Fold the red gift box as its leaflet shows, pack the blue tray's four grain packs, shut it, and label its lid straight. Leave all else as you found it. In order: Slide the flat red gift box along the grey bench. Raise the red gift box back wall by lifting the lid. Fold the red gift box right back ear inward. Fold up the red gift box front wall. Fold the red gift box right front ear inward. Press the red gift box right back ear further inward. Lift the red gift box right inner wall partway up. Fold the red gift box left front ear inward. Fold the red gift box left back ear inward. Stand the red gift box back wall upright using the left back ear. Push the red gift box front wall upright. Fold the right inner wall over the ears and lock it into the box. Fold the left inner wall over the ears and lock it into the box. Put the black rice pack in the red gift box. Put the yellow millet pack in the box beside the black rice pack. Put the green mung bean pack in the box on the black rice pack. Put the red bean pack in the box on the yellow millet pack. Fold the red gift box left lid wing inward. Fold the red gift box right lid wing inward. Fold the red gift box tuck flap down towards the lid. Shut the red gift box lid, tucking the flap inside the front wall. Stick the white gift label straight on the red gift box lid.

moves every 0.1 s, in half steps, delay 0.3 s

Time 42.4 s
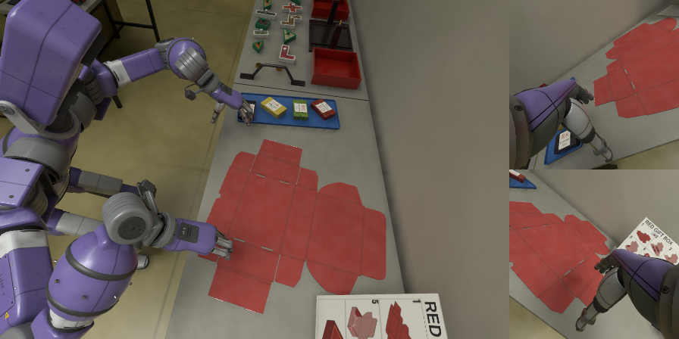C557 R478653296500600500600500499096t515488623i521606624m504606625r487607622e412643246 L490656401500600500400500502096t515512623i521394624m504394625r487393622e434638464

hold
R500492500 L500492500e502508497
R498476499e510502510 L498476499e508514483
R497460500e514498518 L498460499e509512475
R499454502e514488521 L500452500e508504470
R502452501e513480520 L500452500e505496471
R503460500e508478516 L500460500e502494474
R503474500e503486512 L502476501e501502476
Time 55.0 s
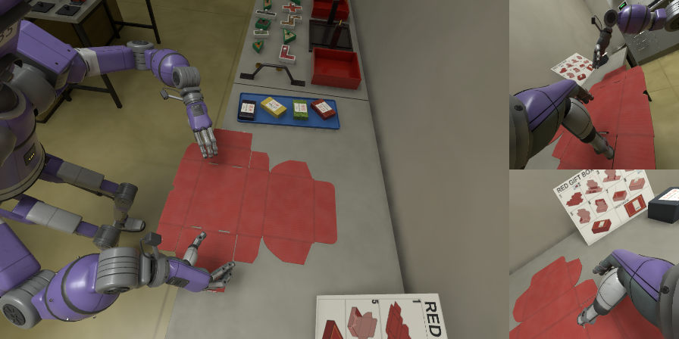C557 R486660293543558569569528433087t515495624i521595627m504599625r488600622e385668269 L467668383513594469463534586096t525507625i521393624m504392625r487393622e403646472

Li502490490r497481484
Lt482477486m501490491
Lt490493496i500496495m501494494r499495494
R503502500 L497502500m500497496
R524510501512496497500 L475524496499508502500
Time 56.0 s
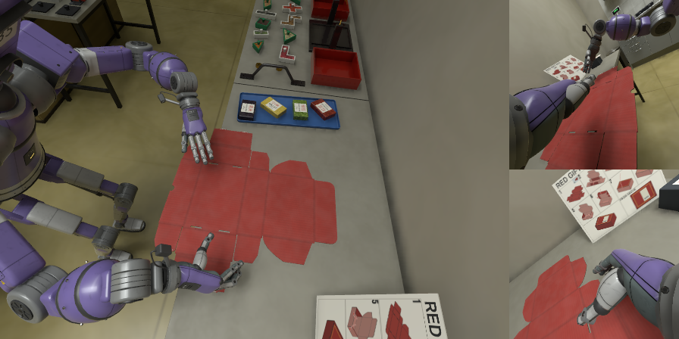C557 R492663294540548578573534441087t515495624i521595627m504599625r488600622e387669271 L460675382510594468469533589026t555396574i526360601m504351608r482355597e401648473

R563530500532490494500 L452560491500514503500
R556528500526492495500 L468558493500510503500m500497496
R539518502517494498500 L482554497500506503500m500501500
R518508503 L493548500
L498538499m500496495
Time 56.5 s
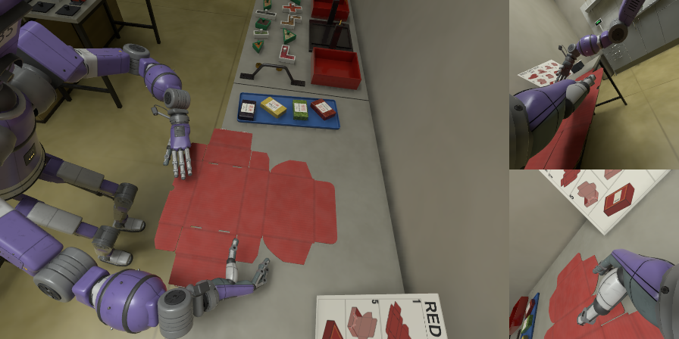C557 R509669295532521592581545462087t515495624i521595627m504599625r488600622e401663281 L445691379502594467482533593027t555396574i526360601m504349606r482355597e395653474

R498502499500500500500 L498534499e501508496
L500532500m500495494
L502532501m500497495
L500524500m501497495
Lm500500499
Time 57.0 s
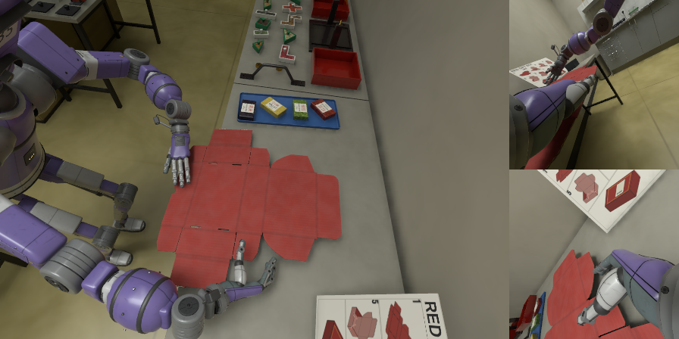C557 R512671295530516594582546466087t515495624i521595627m504599625r488600622e407656284 L443702379501594467483533593027t555396574i526360601m504349605r482355597e393657473

Lm500501500r500502503
Lm500501500r499502503
Lm500496495r499503503
Lm500495493r499502502
Lr499502503
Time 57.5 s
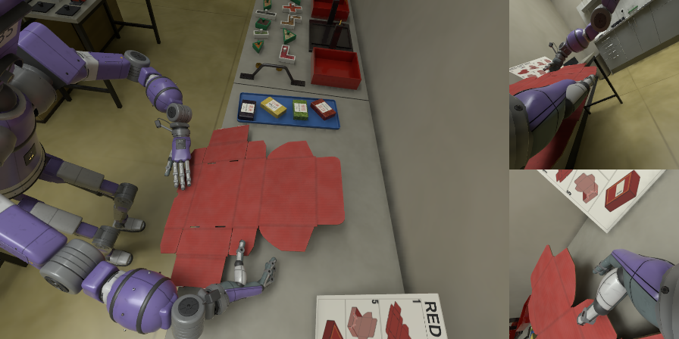C557 R512671295530516594582546466087t515495624i521595627m504599625r488600622e407656284 L443706379501594467483533593026t555396574i526360601m504351607r483354596e393659472

Lm500501500
L500498500m500501500
R501500508 Lm500497495r499505505
R503500522 L500498500r500506506
R507500540 Lr500504504
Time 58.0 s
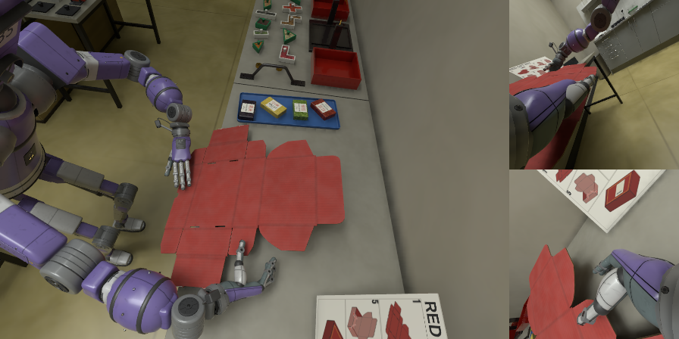C557 R512671295530516594582546466087t515495624i521595627m504599625r488600622e407656284 L443705379501594467483533593026t555396574i526360601m504351608r483354597e393659472

R509500560 L502500501r499501500
R509500570 L502498501
R507500566 L503496500m500501500r498498498
R506498548 L506482499m500497496r498499498
R503500525 L510464497r498500500
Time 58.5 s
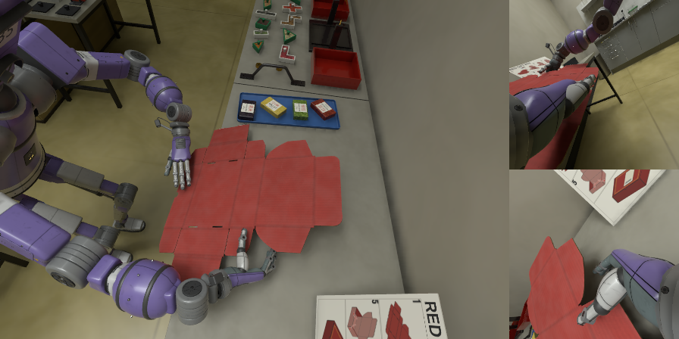C557 R513671305530516594582546466087t515495624i521595627m504599625r488600622e406660287 L443705379501594467483533593027t555396574i526360601m505350606r483358600e393659472

R501500506i501505498 L519452495r499500500
Ri501507497 L532452492500502500500r500499499
Ri501508496 L555464487498504499500r501499500
Ri501508495 L584476479497508498500
L604484476497510498500
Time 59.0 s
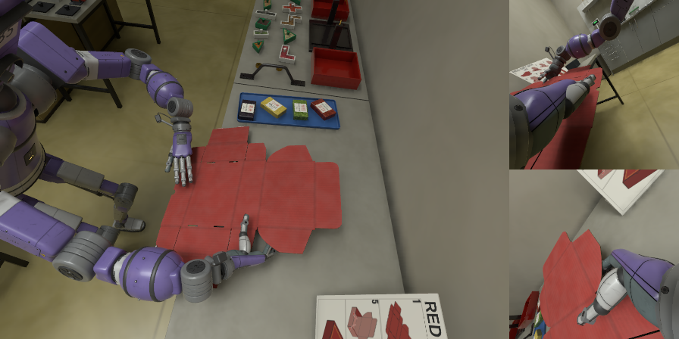C557 R514671313530516594582546466088t515495624i521595627m504599625r488600622e406663291 L446697378501594467483532593027t555396574i526360601m505350606r481356598e395657472

Ri500503497 L609486476497512498500r500499499e575502419
Ri500501499 L594494479498510496500r500499498
Ri500498501 L565508484500506497500
Ri500496502 L537528491
Ri500496502 L518538496r500499498
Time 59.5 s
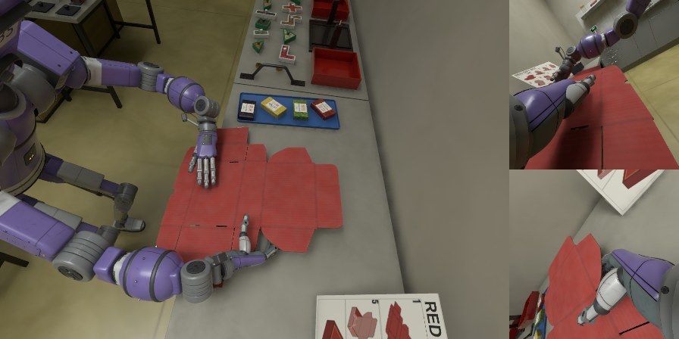C557 R514671313530516594582546466092t515495624i521604622m504599625r488600622e406663291 L470691373499593464492535593027t555396574i526359601m505350606r482354597e410659457

Ri500497502 L504546501
Ri500498502 L500550503m500497496r499499498
L499546502502500501500m499498497r499504504
Ri501497501 L497534500i501498497m499503503r499504504
Ri501497501 Li500503503m499501500r499501500
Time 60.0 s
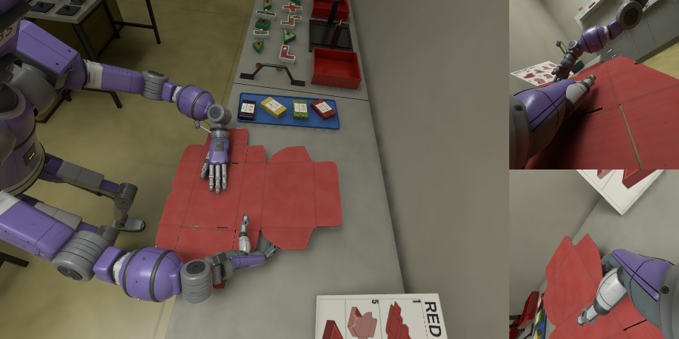C557 R514671313530516594582547466091t515495624i521601624m504599625r488600622e406663291 L477698371500593463494537593028t555396574i526359600m505347603r483354597e416661447

Ri502497501 Li501500499m499504503r499504504
Ri502497501 Li501500498m499501499r499501500
R491490508495496494500 Li501500498m499504502r500505503
R472472524486488482500i502497501 Lm499501499r499502499
R453464532481482475500 L496518502m499502500r499503501
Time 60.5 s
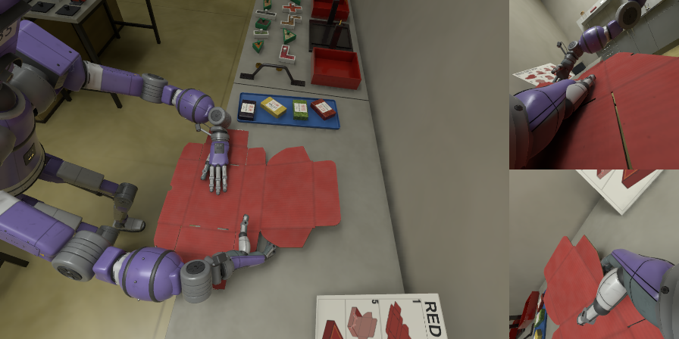C557 R514671313530516594582547466090t515495624i520600625m504599625r488600622e406663291 L477701371501591460495540591030t555396574i526356597m505346601r482354597e414664446

R442462526481478473500i501494502 Li501501500m499502500
R441468515482474474500i501493502 Li501502501m499504503r499505506
R441474508484472475500i501491502 Li501503503m499504505r499506508
R445484503484472472500i500491502 Li501503504m499505506r499507509
R448494503484474472500i500491502 Li501503505m499505507r499507510
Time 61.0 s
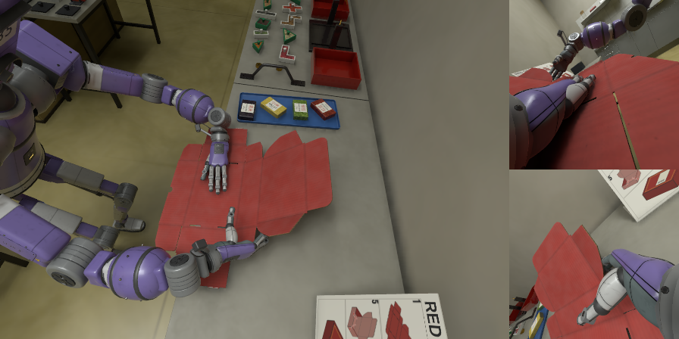C557 R504663317522523595592527472092t515495624i522603625m504599625r488600622e401669289 L477701371501592460495540592033t555396574i527354592m504343594r482350589e414664446

R452502501485476471500 Li501504505m499505508r499507509
R456506499483476469500 Lt499500500i501504505m499505508r499507509
R458508496483478469500 L499514502509500502500i500504505m499505507r499507508
R461510495484478472500 Lt501500501i500504505r499507508
R461514495482478474500i500497500 Li500504505r499508509
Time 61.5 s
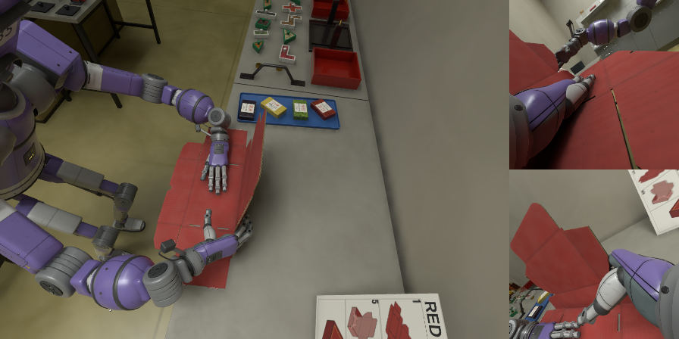C557 R490661318509533594600500490089t515495624i521597626m504599625r488600622e394673284 L477701371500592461494539592032t555396574i527355593m505344597r482353594e414664446

R464516495482478474500 Li500504506m499506507
R464520495482478474500i499498500 Li500504506m499506507r499506507
R466522494481478475500 Li500505506m499507508r499507507
R466526494481478475500i499498501 Li500506506m499507508r499507508
R469530494479478474500i499498501 Lm499507508
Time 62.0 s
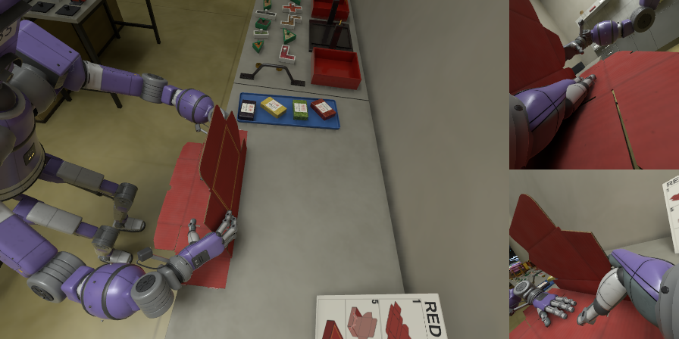C557 R480664316502547588596474512089t515494624i522597626m504599625r488600622e389676282 L477701371501592460495540592031t556396575i527355595m504345599r482354596e414664446

R472532494480478477500 Li500505506m499507509r499507508
R476532495480480480500 Li500505506m499508509
R485526496487486485500i499497500
R494514498 Lm499506507
R506500499499502504500i498497500 Lm499507507
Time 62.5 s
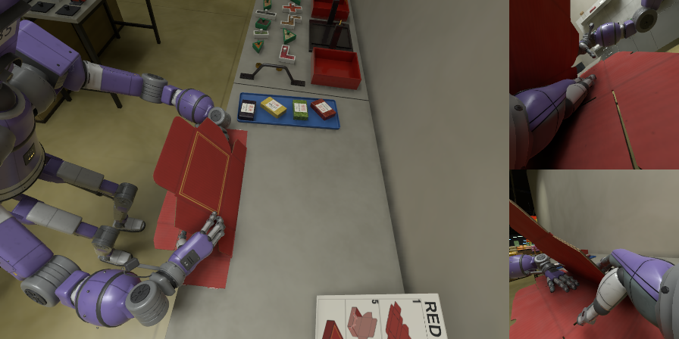C557 R471671314498562579583458535090t515494624i522599626m504600625r488600622e385677280 L477701371501592460495540591031t556396575i527356596m504345601r482355597e414664446

R516486502503510512500m500499500 Lm499506507
R526474502505518519500 Li501505506
R535468504507524523500i500499500
R538470506509528524500 Li501504505m499508508r500507507
R538474506508528526500 Li500507507m499507507
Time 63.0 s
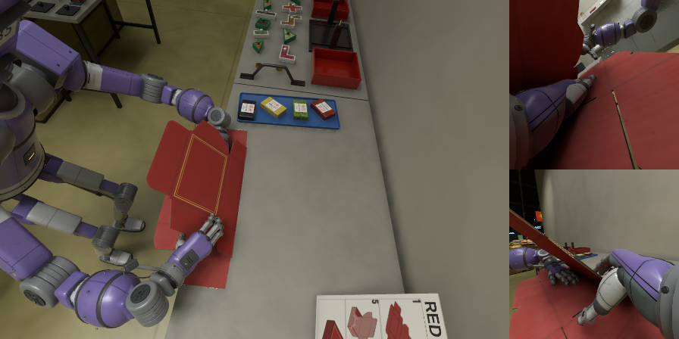C557 R471672314498564577584459536089t515494624i520597625m504599625r488600622e385677279 L477701371501591460495540591031t556396575i527356597m504346601r482355597e414664446

R540480508507528528500 Li500508508
R541486506506528525500i501500501 Lm500507507
R541492506508528526500 Li501505504m500508507
R542494507507528528500i501501500 Li501504503
R546500505505528529500t500503501m500499500r500498500
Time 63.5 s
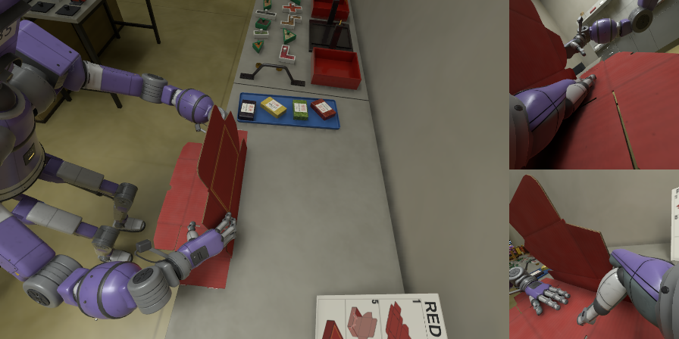C557 R481665316503559581597479512089t515494624i520597625m504599625r488600622e389674279 L477701370501591459495541591030t556396575i527357598m504346602r482356598e414664446

R550506498504526528500t500509501i500497500m500497500 Li500504504m499507507
R556512490504524528500t500505500i500497500m500495500r500496500
R559518482502522530500t500499500i500501500m500499500r500496500 Li500504504m499506507
R557522475504522531500t500507500i500495500m500496500r500494500
R546526470504522531500t500501499i500499499m500498500r500498500 Lm499507508
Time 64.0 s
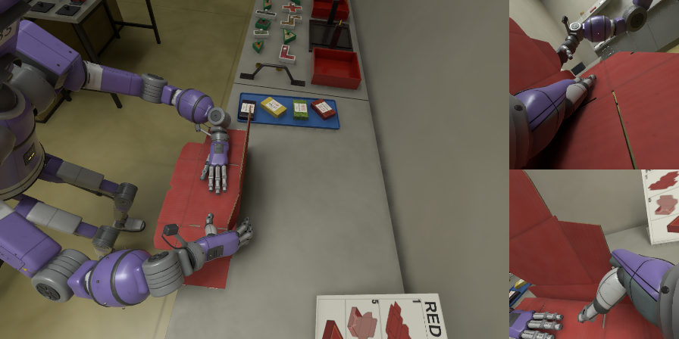C557 R493664316508556582599504487081t515500625i521596626m504597625r488598622e396669281 L477701370501591460495540591030t556396575i527357597m504347601r482355597e414664446

R525528461501522531500t500506499i500494499m500495500r500495500 Li500503505m499509509
R502530451501522531500m500495500r500495500
R492526458502518524500t500505500i500494500m500495500r500495500 Li500505506
R493514477i500494500m500495500r500496500 Li500507507m499509510
Rt500508500i500494500m500498500 Li500507507
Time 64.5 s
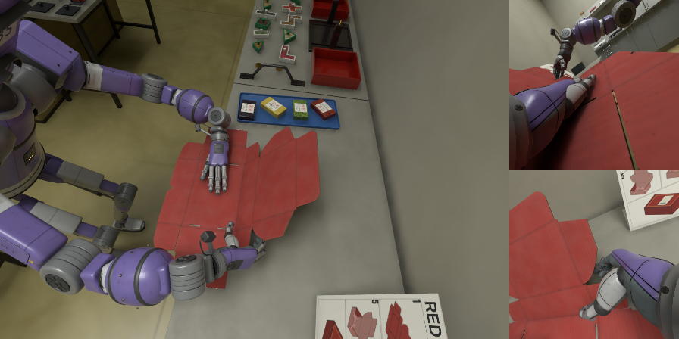C557 R504670309508556583590532469072t515505624i521591625m504591625r488591622e406658284 L477701371501592460495540591030t556396575i527356597m504346601r482355597e414664446

Rt500515499i500492500m500496500 Li500505505
Rt500499500i500500501m500499500 Li500504504m500509509
Ri500502500m500499500
hold
R504504501 Li500504504
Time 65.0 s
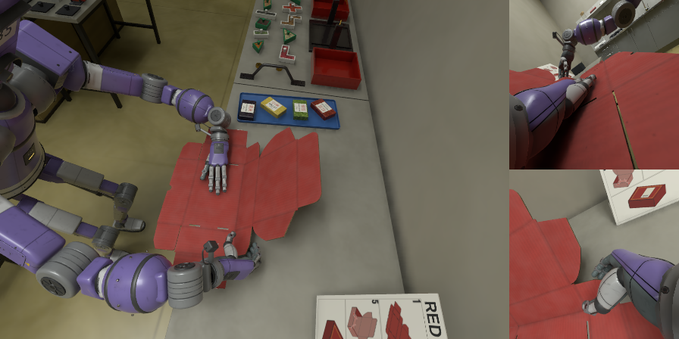C557 R502672304509556583585539464051t515517624i521581625m504585625r488586622e405657282 L477701370501591459495541591030t556396575i527357597m504346602r482356598e414664446

Ri500501500
Lr500506507
hold
hold
R474484508501502506500 Lr499505505
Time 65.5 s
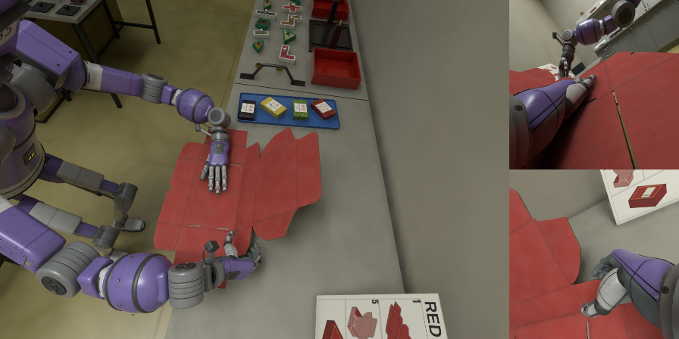C557 R502673304509556582585539464061t515509624i521585625m504585625r488586622e405657283 L477701370501591459495541591030t556396575i527357597m504347602r482355598e414664446

R445470519501504508500
R436466531500504507500 Li500503504
R443468545501502506500 Lr500506506
R458472561i500498500
R474484573 Li500503503
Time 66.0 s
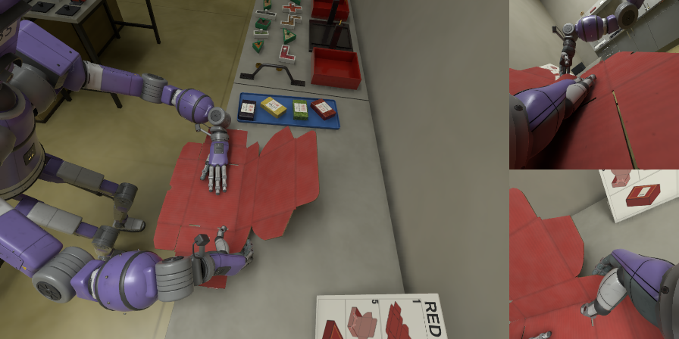C557 R495669307509556582583542463062t515509624i521586625m504585625r488586622e402660280 L477701370501591459495541591030t556396575i527357597m504346602r482355597e414664446

R493498575502498501500 Li499504504
R510514573i500496501 Li499503503
R525528569i500493501e518504532
R533532556 Li500503503
R530528540 Lr500505506
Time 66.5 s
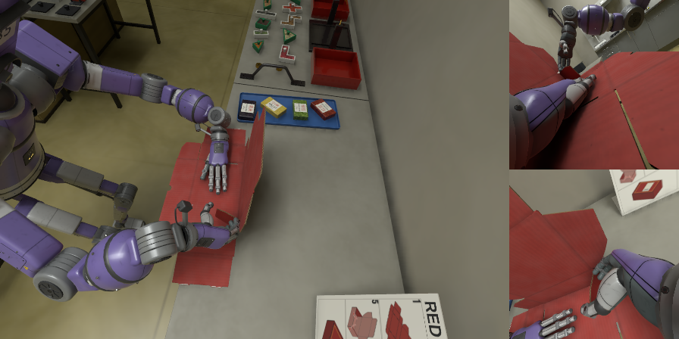C557 R487663322510556582581543461062t515509624i521587625m504585625r488586622e399666282 L477701371501591459495541591030t556396575i527357597m504347602r482356598e414664447

R524520528
R513510515
Ri500502500 Lr500505505
Lr500504504
Lr500504505
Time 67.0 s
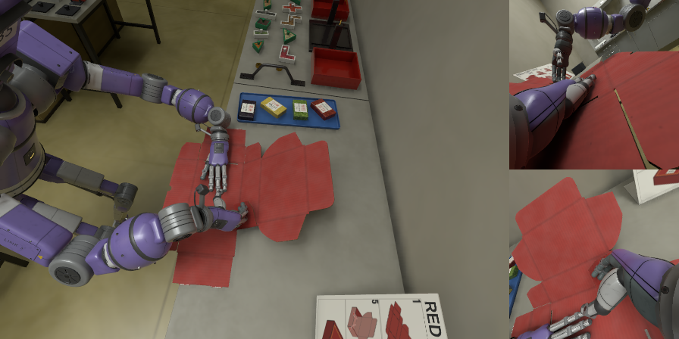C557 R493670334508556583582544463060t515509624i521583626m504585625r488586622e403666289 L477701371501591459495541591030t556396575i527357597m504346602r482355598e414664447

Lr500505505
Lr500504505
Rm500501500
Li500503504r500504504
Lr500505505
R501500496 Lm501510510
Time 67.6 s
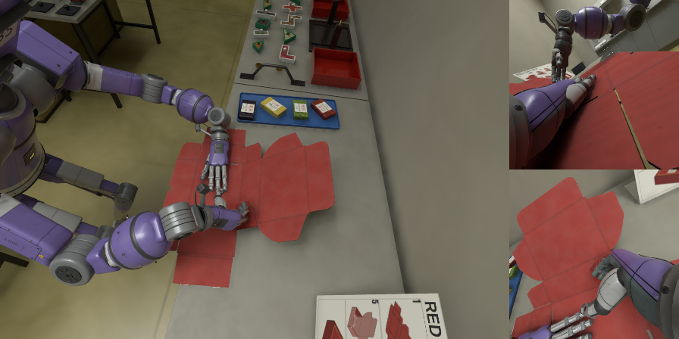C557 R494670335508556583582544462061t515509624i521584626m504585625r488586622e403667290 L477701371501591459495541591030t556396575i527356596m504346601r482355597e414664447

R489490479
R476478459
R467472437 Lr500504503
R469474418 Li500502502r500504503
R483490407500500500500 Lr500503502
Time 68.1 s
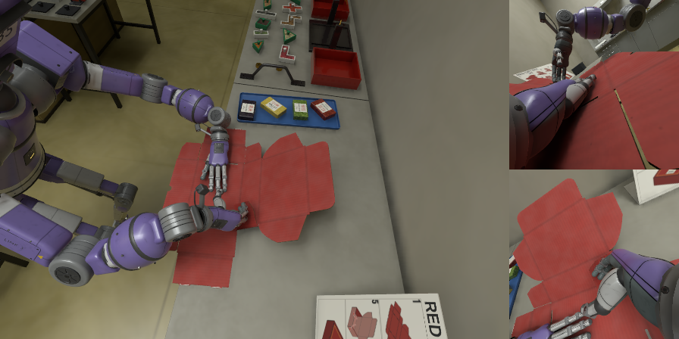C557 R493669333508556583582544462061t515509624i521584626m504585625r488586622e402667289 L477701371501591459495541591030t556396575i527357597m504347602r482355598e414664447

R498508408500500497500t500497500i500503500m500502500r500503500 L496518502r500502501
R490514431498502486500t500492500i500509500m500508500r500508500 L492506504512498504500r500501500
R468512460497506475500t500486500i500514500m500513500r500512500 L487490507r500500498
R448510483496508466500t500489500r500510500 L483474509510498503500r500499497
R438506493494508462500 L488464509i500500499m501507507r500498495e502474524
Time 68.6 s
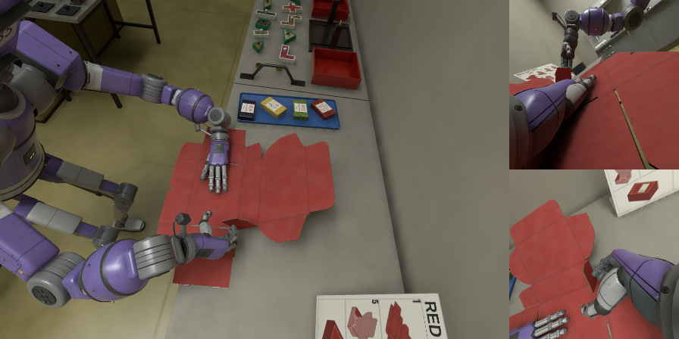C557 R487665312509556582582543462062t515508624i521585626m504586625r488586622e397665278 L477701371501591459494541591030t556396575i527357597m504347602r482356598e414664447

R434506497495508461500 L518470506507506498500i500498498m501505505r500497495
R434506497496508462500 L548484504505514494500m500494495r500498497
R433510499496508462500 L561498499503518492500m500492492r500500501
R430510499495508461500 L555508497503518492500r500501502
R430508499495508461500 L531520499502512494500m499497496
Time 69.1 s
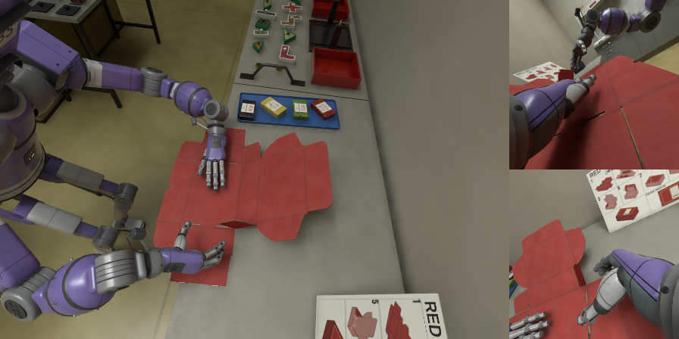C557 R475667306531554578588515455090t515494624i521599626m504599625r488599622e375679272 L476694373501593464494536593025t556396575i527358598m505356611r482355597e415660450

R430508499495508461500 L512532501
R429510501495508461500 L502538501
R427512500495508461500 L500538500m500499499
R427512500495508464500 L500528500
R432514506495508464500 L500522500
